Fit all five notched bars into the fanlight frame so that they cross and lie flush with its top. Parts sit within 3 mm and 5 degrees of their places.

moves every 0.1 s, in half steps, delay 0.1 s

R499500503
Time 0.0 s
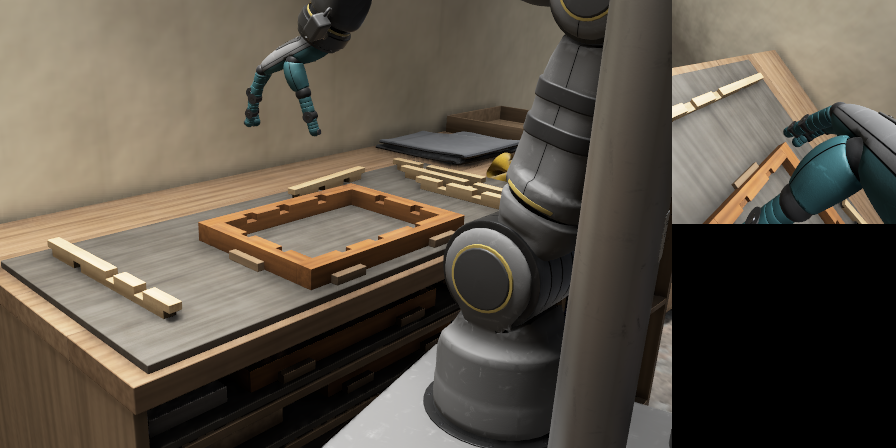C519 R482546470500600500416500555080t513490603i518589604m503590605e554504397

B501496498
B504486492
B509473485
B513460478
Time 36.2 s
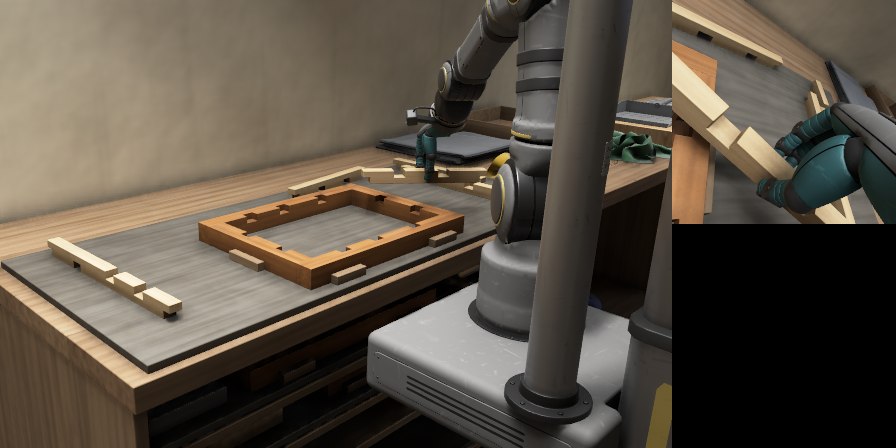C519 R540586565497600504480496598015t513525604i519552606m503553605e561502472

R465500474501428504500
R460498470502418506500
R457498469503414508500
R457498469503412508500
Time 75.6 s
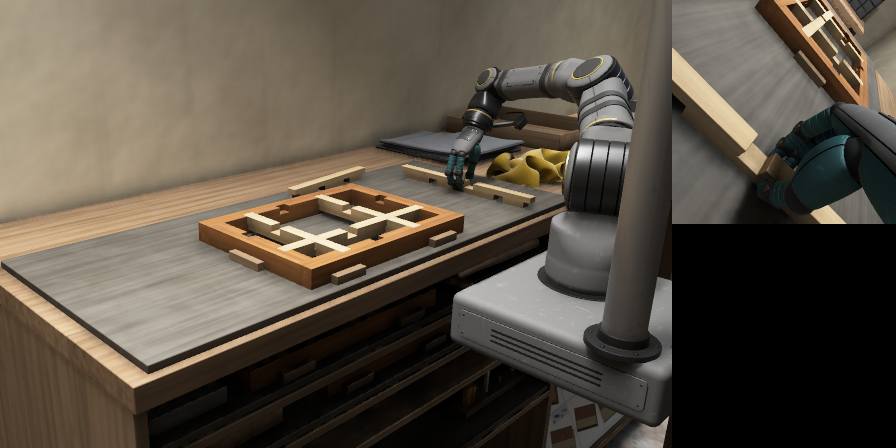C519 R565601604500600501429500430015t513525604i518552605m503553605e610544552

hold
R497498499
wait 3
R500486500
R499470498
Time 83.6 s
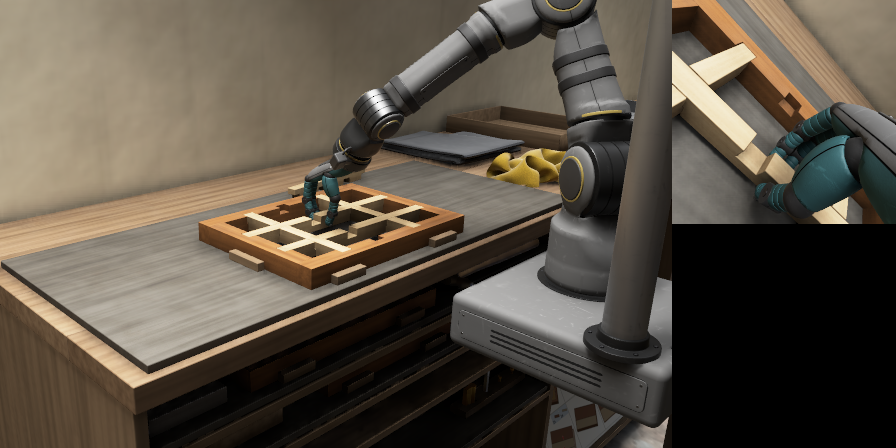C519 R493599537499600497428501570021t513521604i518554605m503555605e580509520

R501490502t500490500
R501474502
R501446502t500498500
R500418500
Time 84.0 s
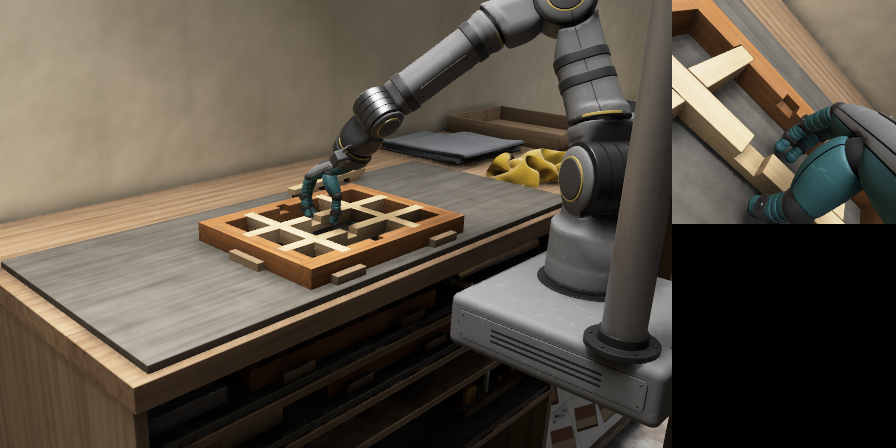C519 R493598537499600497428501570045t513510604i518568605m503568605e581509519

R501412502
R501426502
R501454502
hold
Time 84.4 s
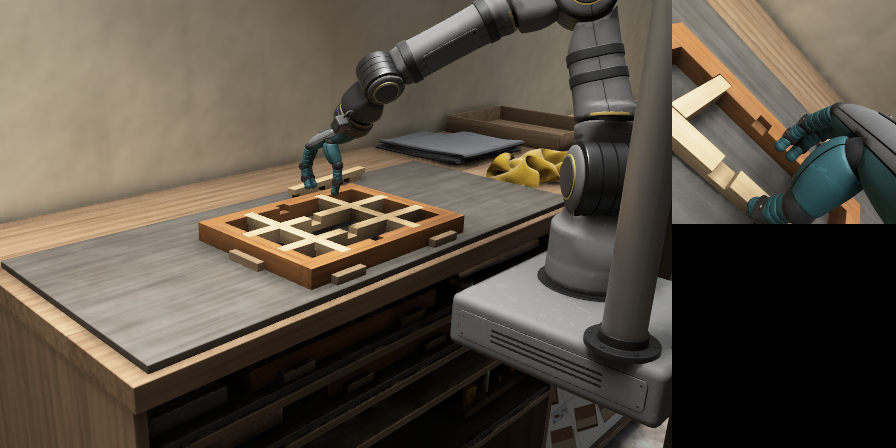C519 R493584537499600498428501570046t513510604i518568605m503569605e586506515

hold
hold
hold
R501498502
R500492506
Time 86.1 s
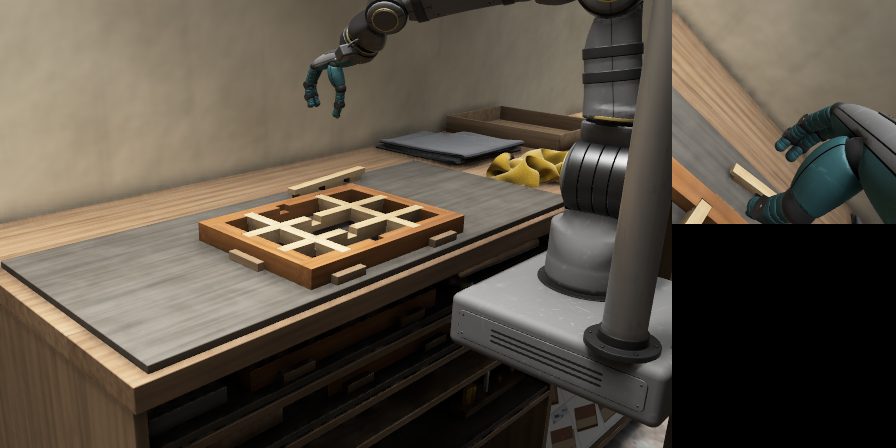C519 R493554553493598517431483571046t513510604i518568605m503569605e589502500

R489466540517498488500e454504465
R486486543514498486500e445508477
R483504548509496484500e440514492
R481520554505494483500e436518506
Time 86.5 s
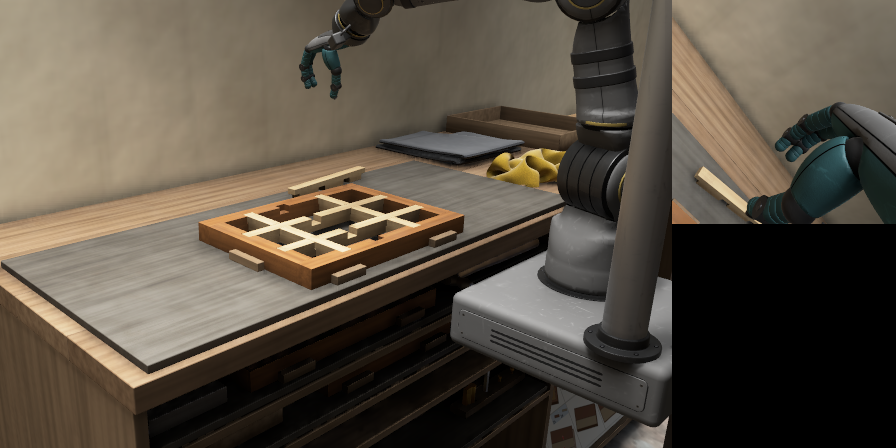C519 R491547561500596528429481568046t513510604i518568605m503569605e582503494

R481536560500492483500e436520518
R483550565494492483500e439522532
R489562570491492486500e444526545
R495568574486494490500e452528557
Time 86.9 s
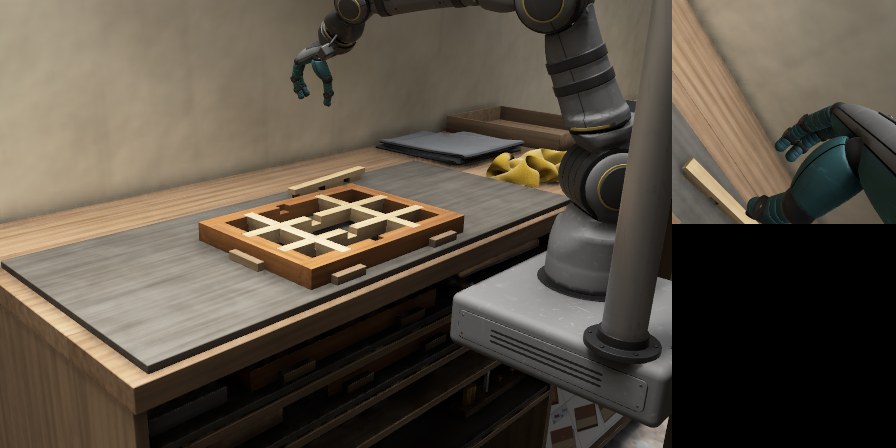C519 R488554571509596527424489564046t513510604i518568605m503569605e570506496

R501572576485494493500e463530564
R506570576482494498500e472530571
R512568576482494502500e483530572
R517562572480496505500e494530572
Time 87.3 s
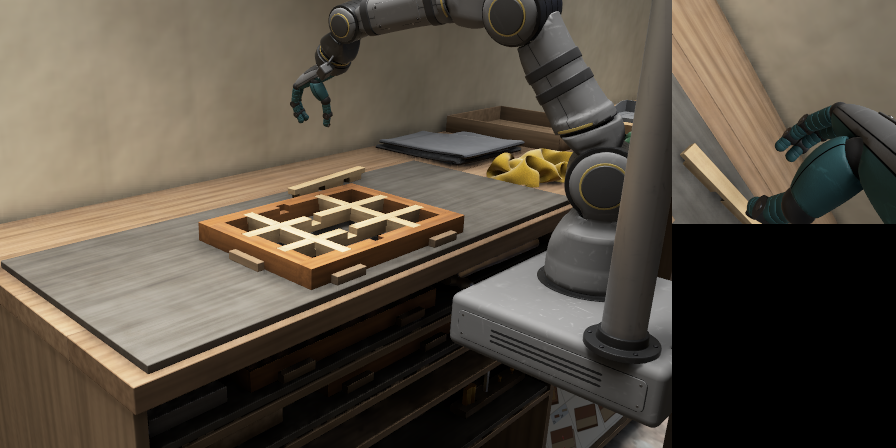C519 R488567584513598518421499562046t513510604i518568605m503569605e563512507

R520554569482498509500e501528570
R523546564482498510500e508526565
R523538558485500512500e512524557
R523530551488500513500
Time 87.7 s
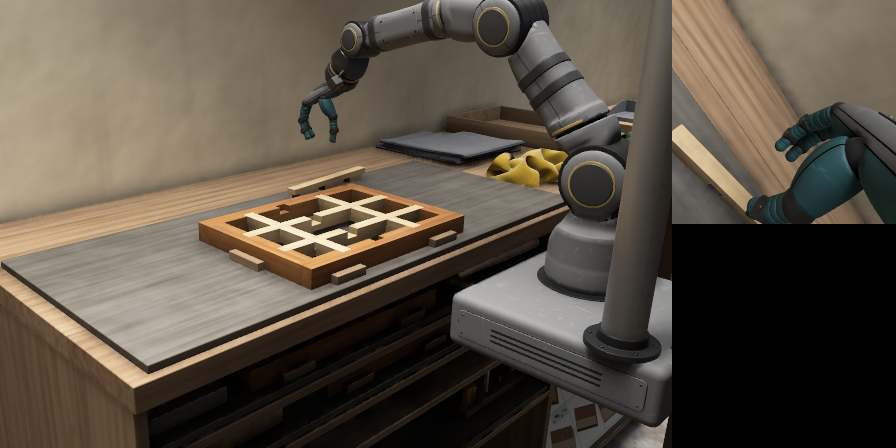C519 R491576595508599507420502560046t513510604i518568605m503569605e562517520

R520522544489500512500
R516516534493500511500
R513510525494500508500
R509506514
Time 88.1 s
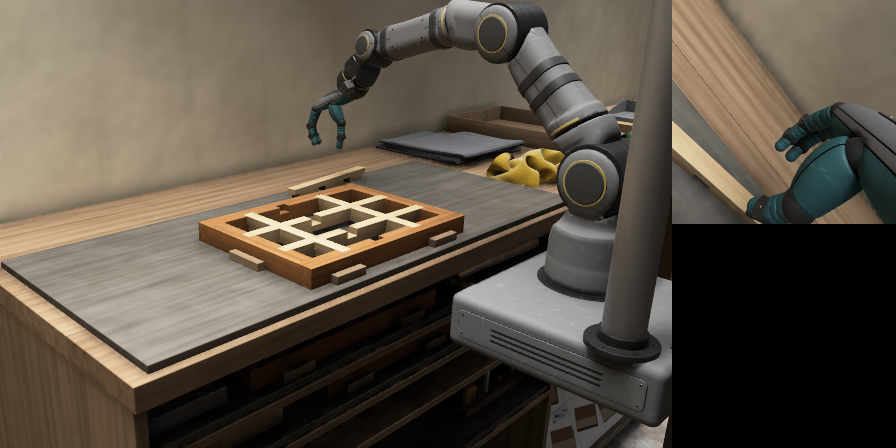C519 R494580603501600501420500560046t513510604i518568605m503569605e564521528

R505502509
hold
hold
hold
R502520499
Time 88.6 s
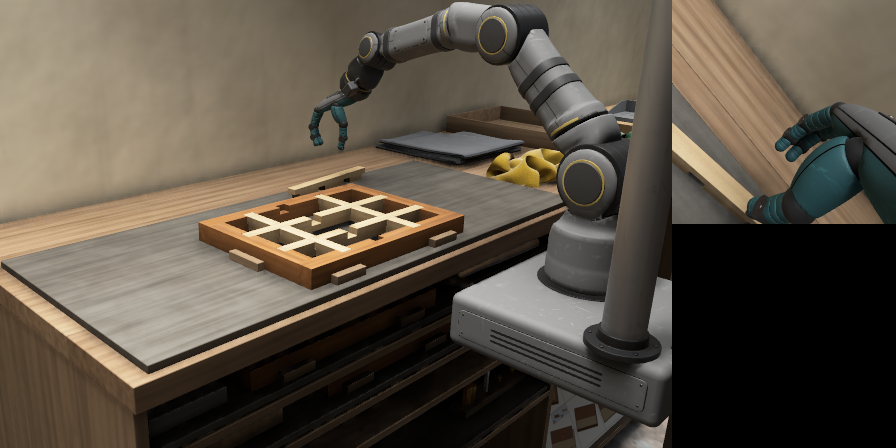C519 R495581604500600500420500560046t513510604i518568605m503569605e565521529

R502540499500502500500
R502556499
R500554500
R500538500
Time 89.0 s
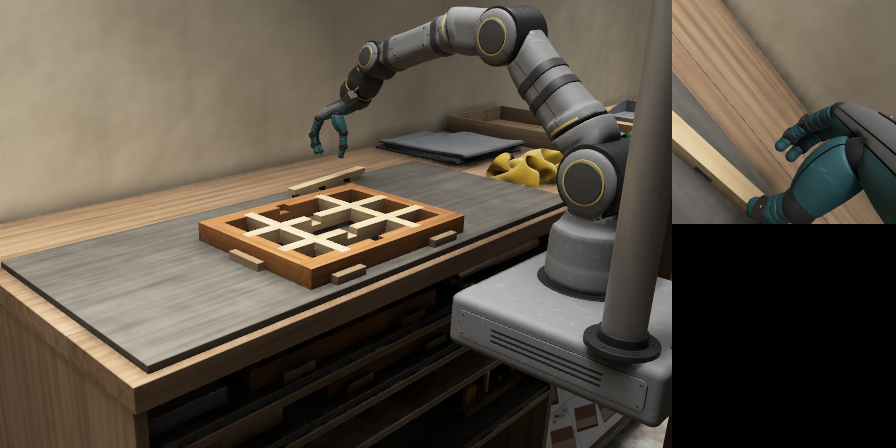C519 R495586604500600500421500561046t513510604i518568605m503569605e565522530

R500518500
hold
hold
hold
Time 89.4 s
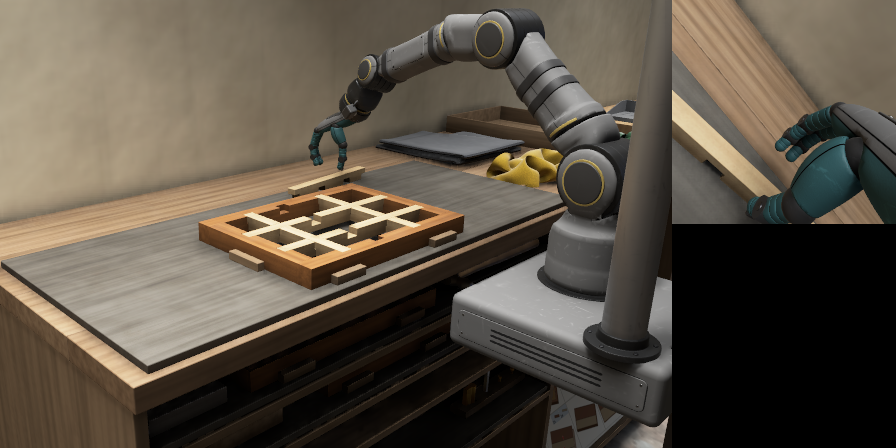C519 R495591604500600500421500561046t513510604i518568605m503569605e564523531

R501518502t500506500i500495500m500495500
R501534502
R501546502i500495500m500495500
R500542500t500504500i500495500m500495500
R500532500t500504500i500495500m500495500
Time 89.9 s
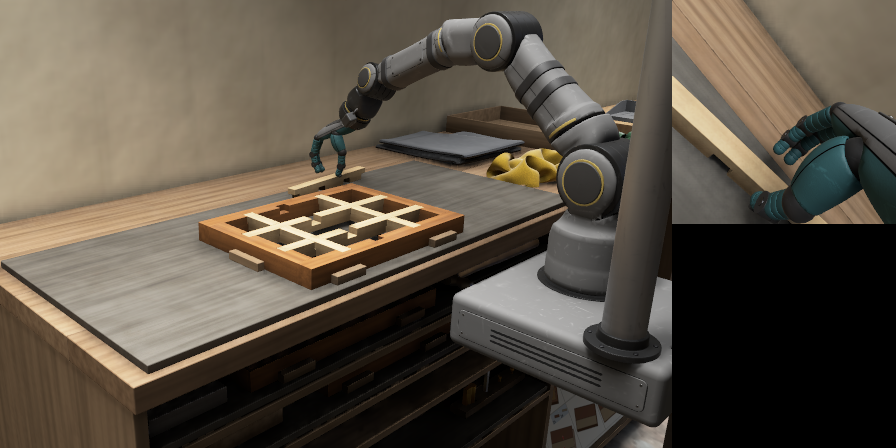C519 R495596604500600500421500561037t513515604i518564605m503564605e564524532

R500522500t500504500i500495500m500495500
Rt500504500i500495500m500494500
Rt500504500i500495500m500494500
Rt500504500i500495500m500494500
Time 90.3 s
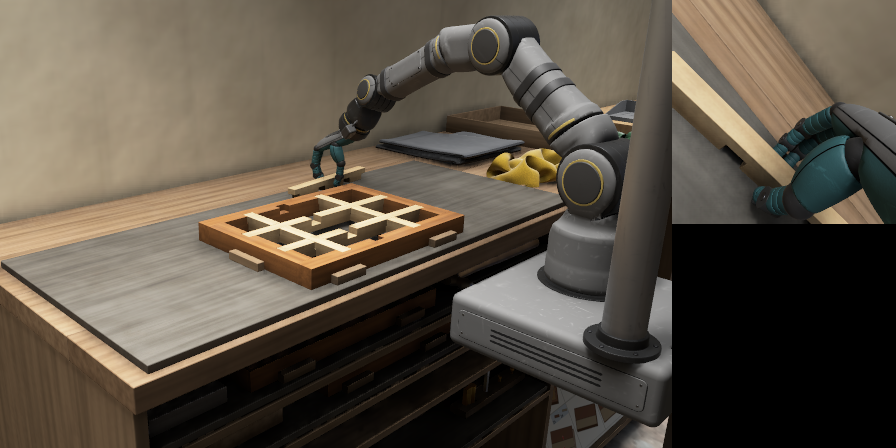C519 R495601604500600500421500561027t513519604i518558605m503559605e563526533

Rt500504500i500495500m500494500
Rt500504500i500495500m500494500
Rt500502500i500495500m500494500
Rt500503499i500498499m500498499
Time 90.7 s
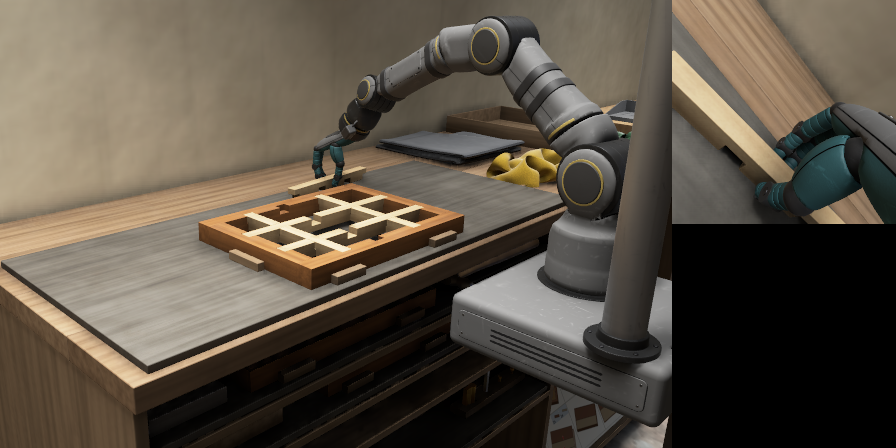C519 R495601604500600500421500561017t513522605i518553606m503552606e563526533

Rt500510497i499496498m500497498
Rt501517495i499493497m501496497
Rt501518495i499491497m501495497
Ri500490496m501494497
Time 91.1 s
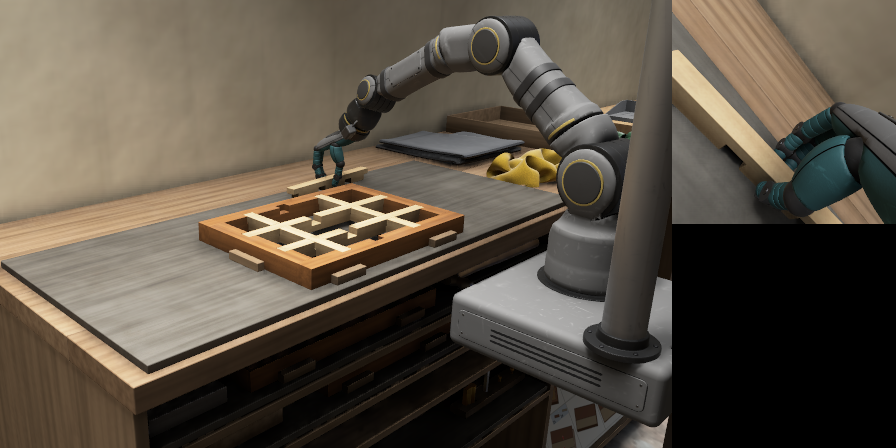C519 R495601604500600500421500561015t513523604i518552605m503551606e563526533

Rt501516495
hold
Ri499490497
R502486499
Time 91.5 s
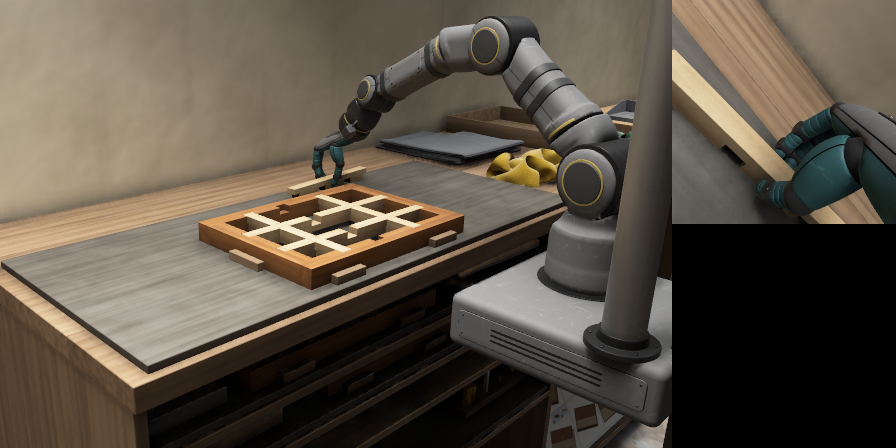C519 R495601604500600500421500561015t513524604i518551605m504552605e563526533

R502470499
R501444497
R499428492500504500500
R499428473499516498500
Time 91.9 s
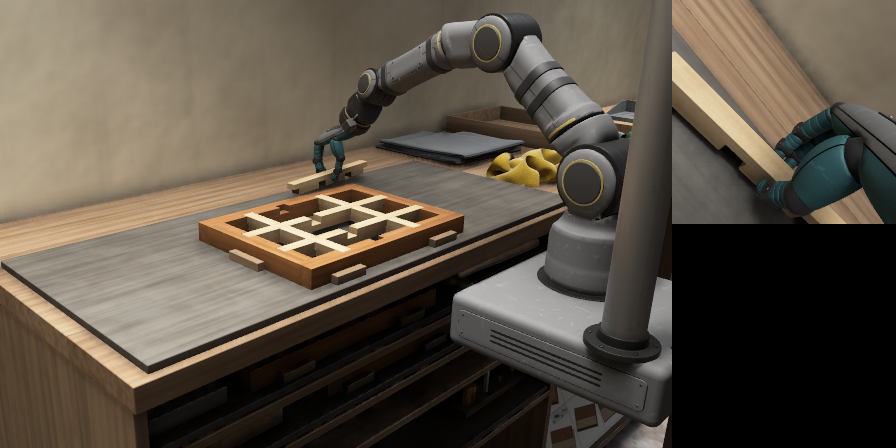C519 R495598604500600500421500561015t513524604i518551605m504552605e564524532

R499446449499532496500
R498470418498550494500
R497486397497564492500
R498494382497574492500
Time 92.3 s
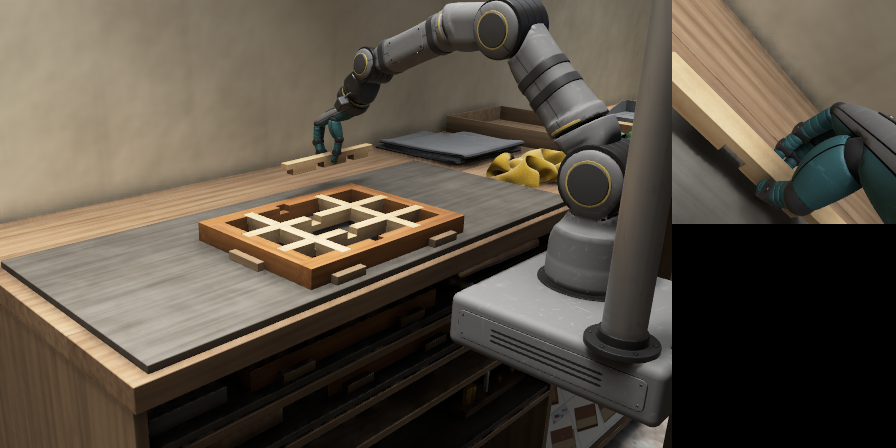C519 R495586596502600499432502573015t513524604i518551605m504552605e562517521

R500496375497580492500
R499498373495582493500
R499498373495582493500
R499498373495582493500
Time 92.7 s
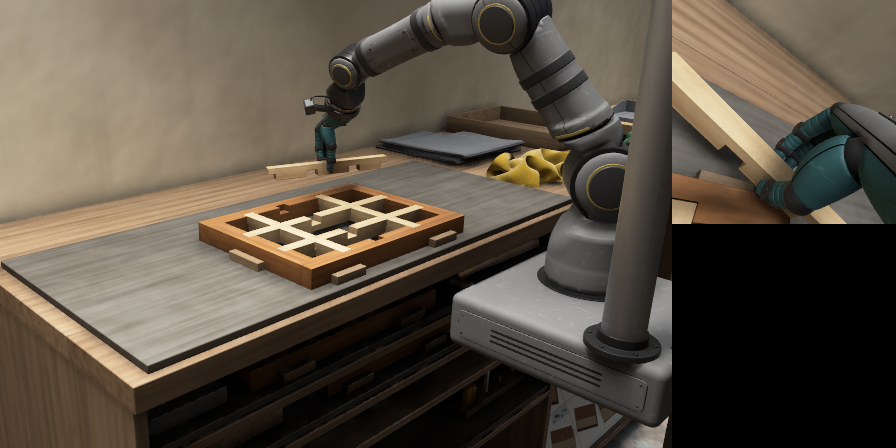C519 R495586574504600495472506596015t513524604i518551605m504552605e558513501

R501498370494582494500
R501500370494582496500
R501502370492582496500
R501504377492578496500
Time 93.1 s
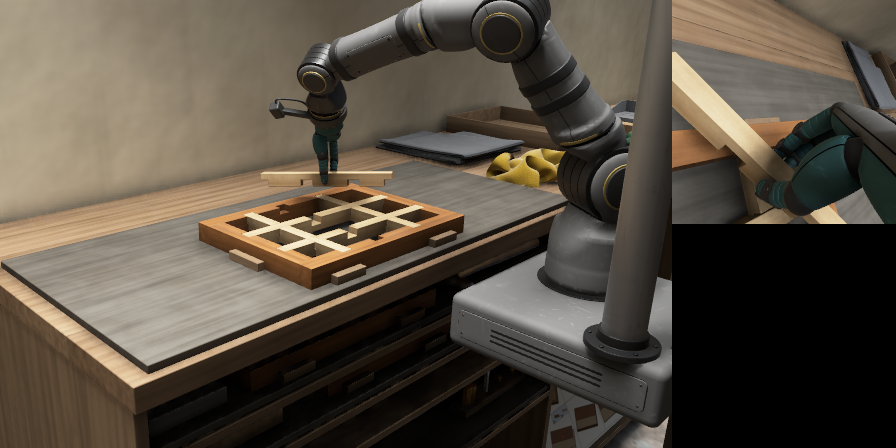C519 R495586551502599490521510597015t513524604i518551605m504552605e555515490

R502506387490572497500
R501510408493558498500
R502514434494542500500
R499514462496524499500
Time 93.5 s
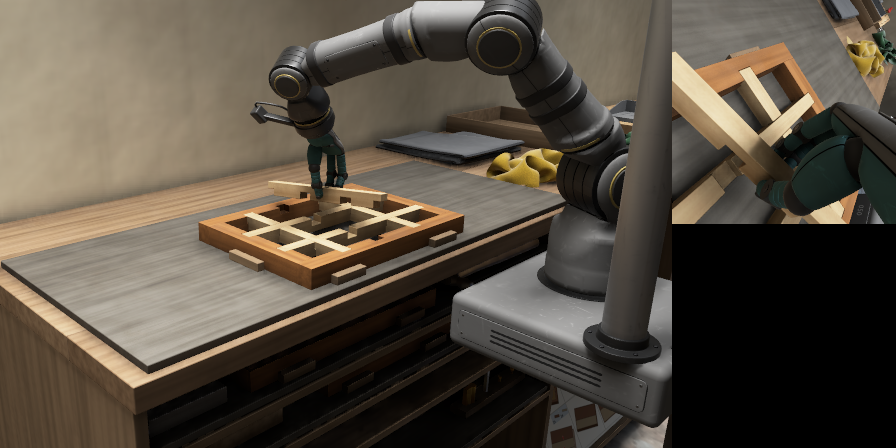C519 R495586533498599486558513581015t513524604i518551605m504552605e551518484

R501510485497512499500
hold
hold
hold
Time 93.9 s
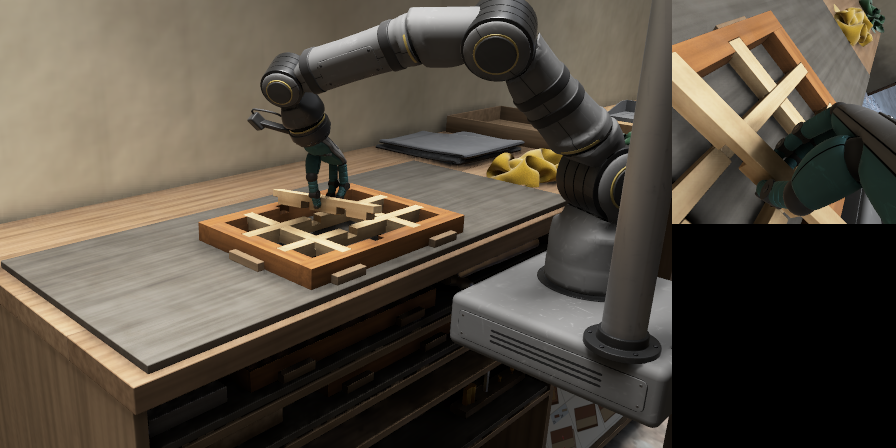C519 R494588526496599485569513571015t513524604i518551605m504552605e550520483

R500508500501500502500
R502514499501498504500
R502516499
R503512501
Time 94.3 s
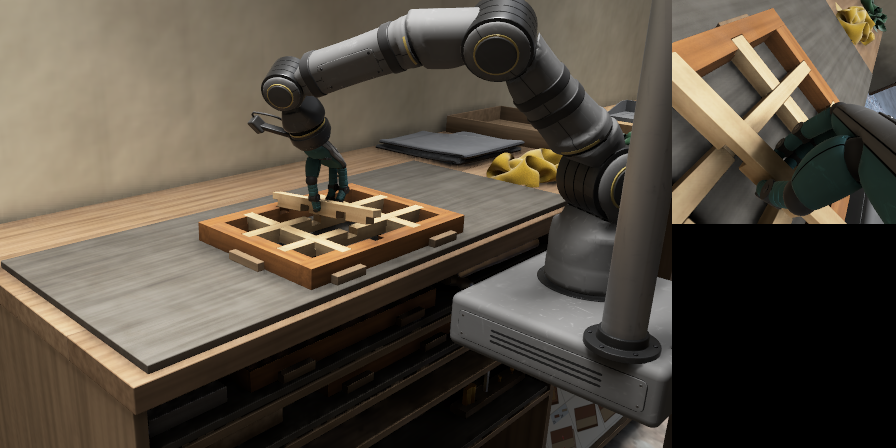C519 R494590525495599485569514571015t513524604i518551605m504552605e550520482

R497508503501500502500
R496506506
R498508505504500505500
R503512501510500509500
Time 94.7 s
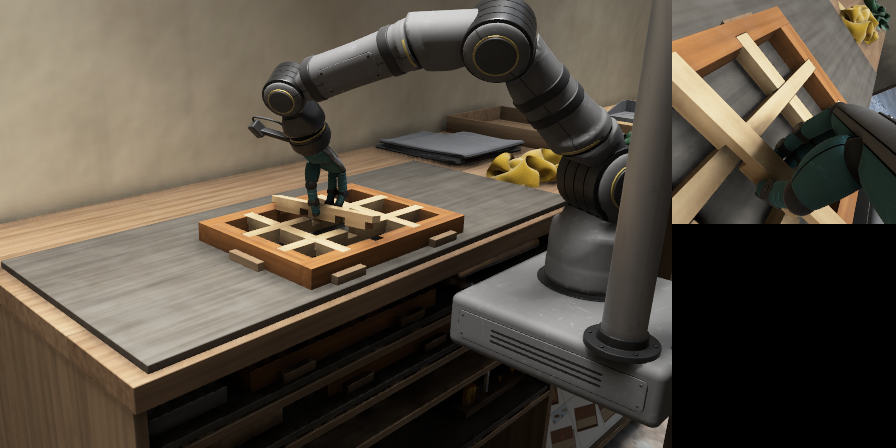C519 R494592526495599486569514571015t513524604i518551605m504552605e550520482

R504516499510500511500
R504518499510500509500
hold
R503506501
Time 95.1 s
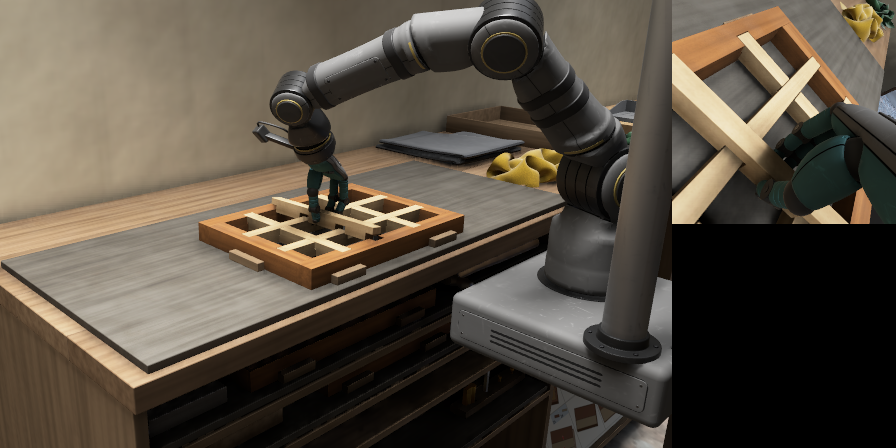C519 R494595526489599491568514572015t513524604i518551605m504552605e552519480

hold
hold
R501504502500502500500
R501510502
R503510503
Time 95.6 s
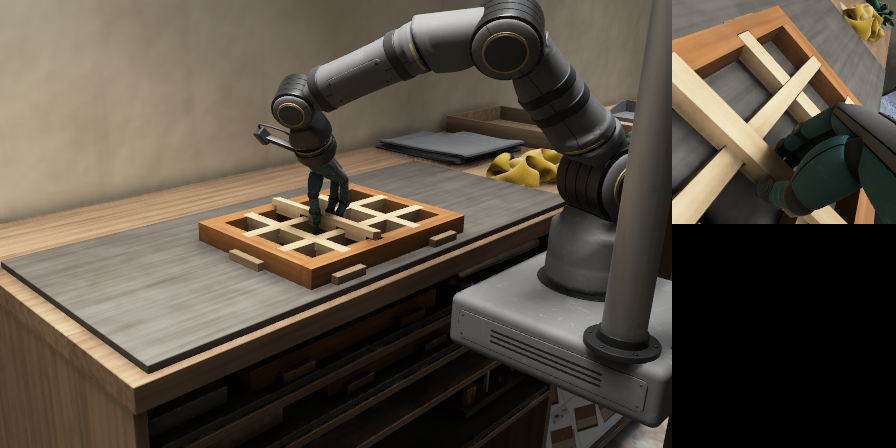C519 R494595526489599492568514572015t513524604i518551605m504552605e552519480

R506506506
R507504508
R510504509499500498500
R507506508
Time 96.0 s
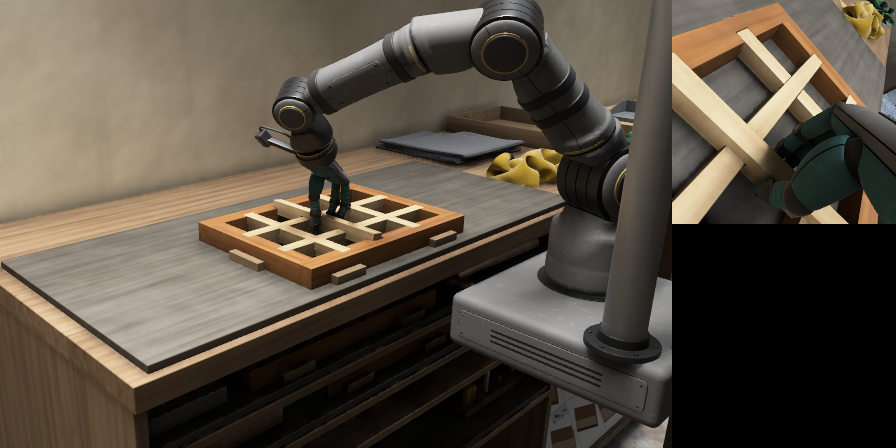C519 R495596526488599492568514572015t513524604i518551605m504551605e552519480

R507506508502502495500
R503510503511502488500
R498510501517500483500
R497512499516500486500
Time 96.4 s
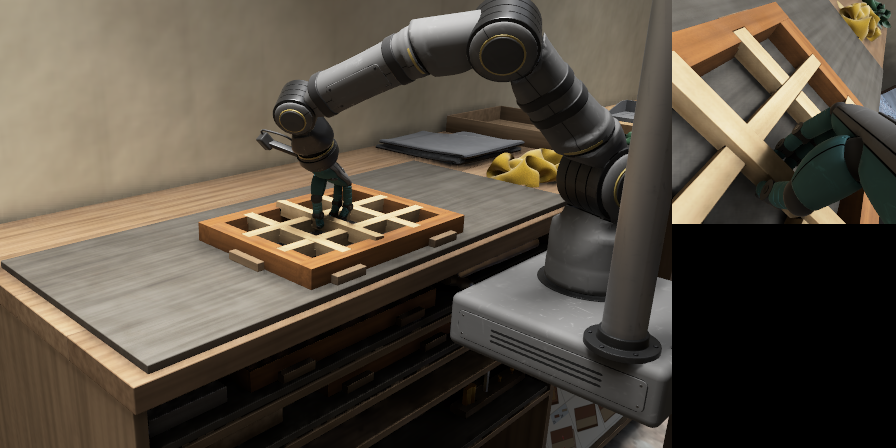C519 R496597527490599493569512571015t513524604i518551605m504551605e551520479

R498510501509500490500
R500508500
hold
Rt503516495m499495499
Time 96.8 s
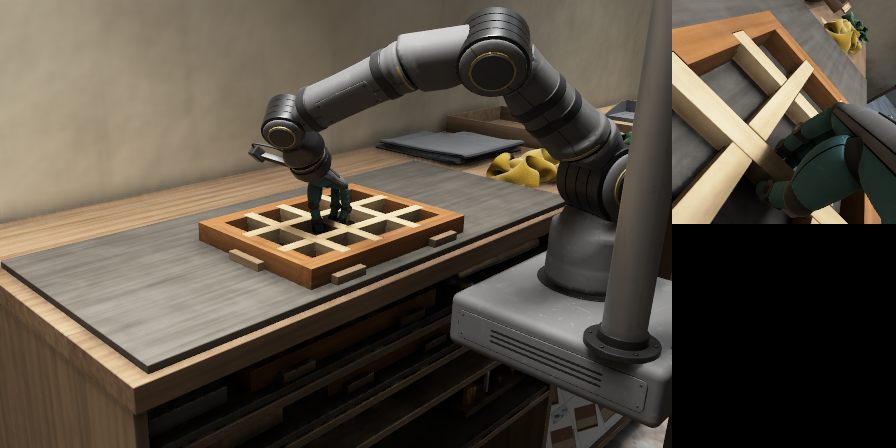C519 R496599527499600502570500572015t513523604i518551605m504551605e547524477

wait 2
R503502501t501508498i500495499m500497499
R503500501t499500500i500499500m501500499
Rt500499500i500501500m501501499
R501496502t500499500i500502500m501502500
R501486502t500498500i500502500m500502500
R501470502t500498500i500503500m500503500
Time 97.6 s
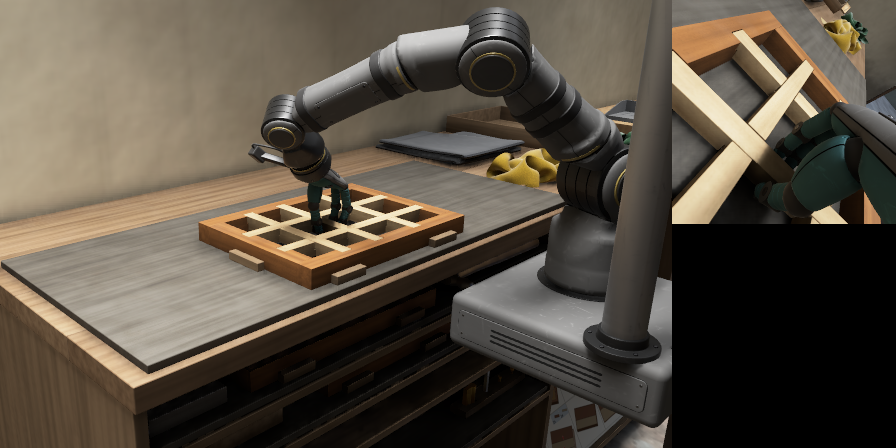C519 R496599527499600501570500572018t513521604i518553605m504553605e547524477

R500446500t500492500i500510500m500510500
R497420499t500487500i500515500m500515500
R492396494t500483500i500518500m500517500
R488384489i500514500m500514500
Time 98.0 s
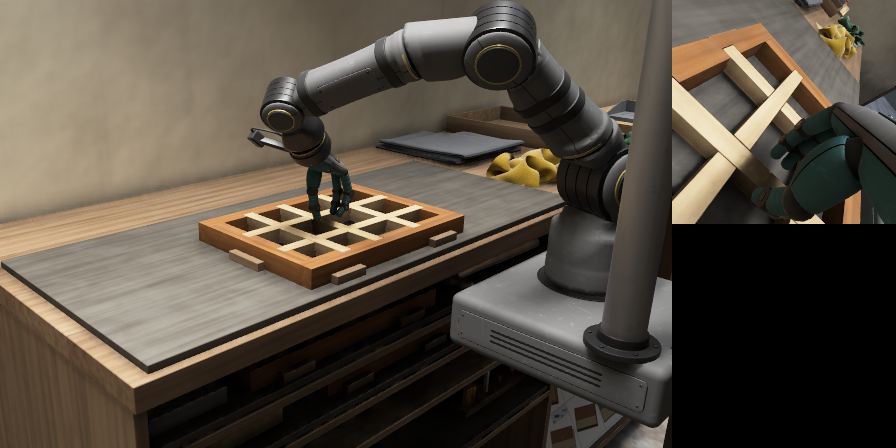C519 R495591527499600501570500572034t513515605i518561606m504562605e550521478

R484386485t500493500
R483396481
R481420481
R484442485
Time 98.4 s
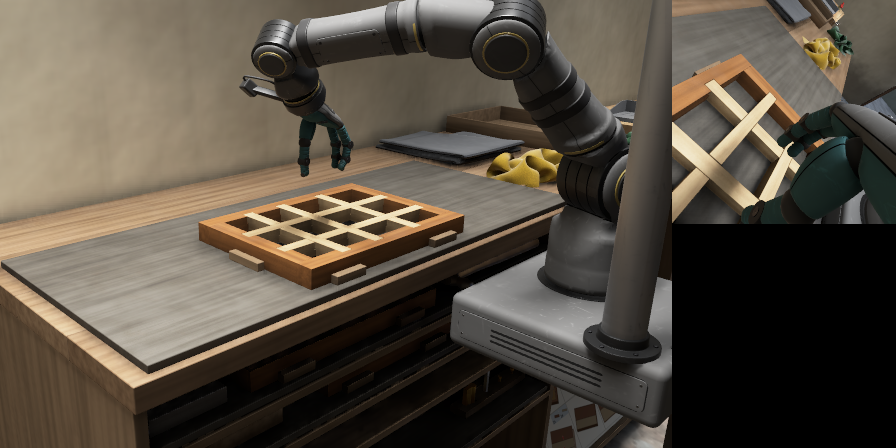C519 R493571524498600501570500572059t513503605i518575606m504575605e552519480

R488470491
R497486497
hold
hold
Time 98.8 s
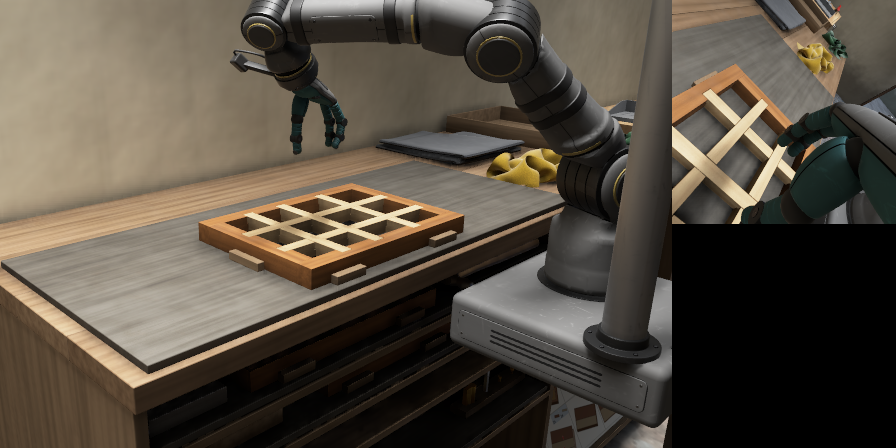C519 R490564522499600501570500572060t513503605i518575606m504575605e551520480

R501500502
hold
hold
hold
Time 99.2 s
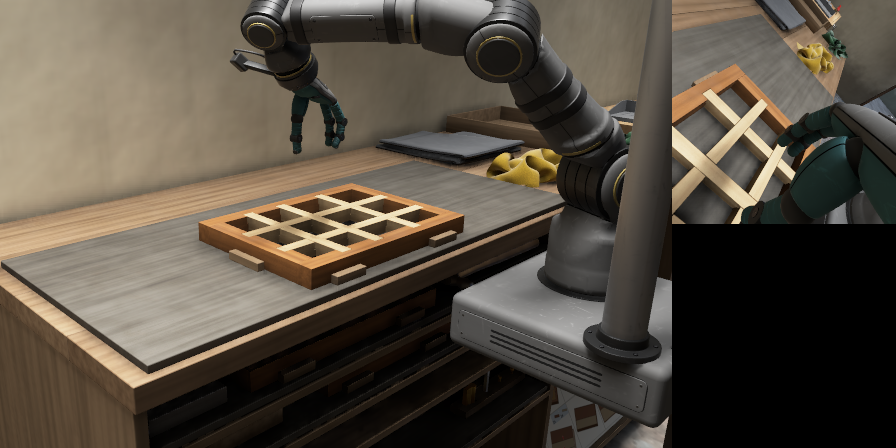C519 R490564521499600501570500572060t513503605i518575606m504575605e551520480

hold
hold
hold
hold
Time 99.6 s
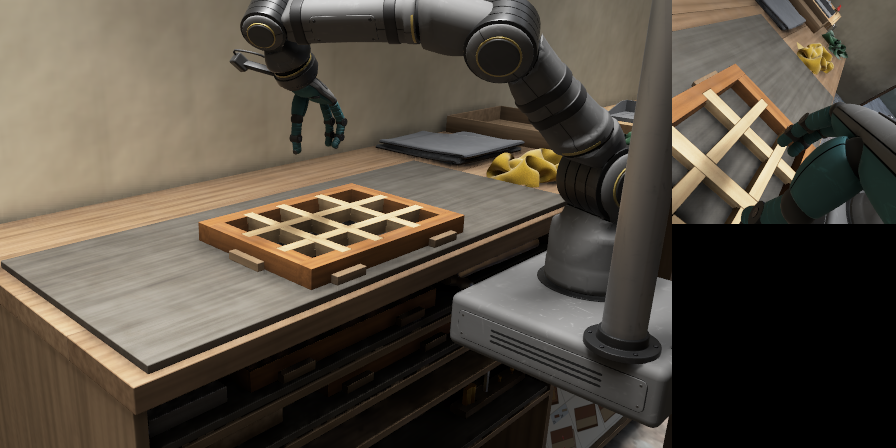C519 R490564521499600501570500572060t513503605i518575606m504575605e550520480

done
